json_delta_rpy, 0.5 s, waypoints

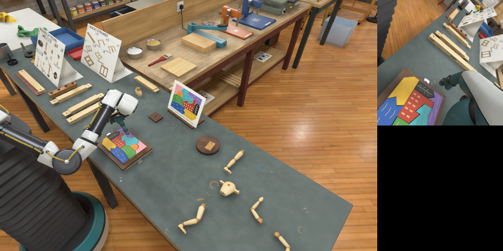R 414 -370 1038, 1 0 -100, 16 99 0, 96, tips 15 -12 123, 24 105 125, 6 106 125, -10 41 65, -21 39 59. Base. Camera -101 -1113 1887, 59 39 -71, 55 -83 0

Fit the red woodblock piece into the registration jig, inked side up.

{"arm": {"position": {"x": 0.1, "y": 0.3, "z": 5.9}, "rotation": {"roll": 0.0, "pitch": 0.1, "yaw": 0.0}, "thumb": {"thumb_x": -0.1, "thumb_y": 0.0, "thumb_z": 0.3}, "index": {"index_x": 0.0, "index_y": 1.0, "index_z": -0.1}, "middle": {"middle_x": 0.1, "middle_y": 0.1, "middle_z": -0.1}, "ring": {"ring_x": 0.0, "ring_y": -1.0, "ring_z": 1.5}, "little": {"little_x": 0.1, "little_y": 0.1, "little_z": 0.3}}, "base": {"forward": 0.0, "left": 0.2, "turn_left": 0.0}}
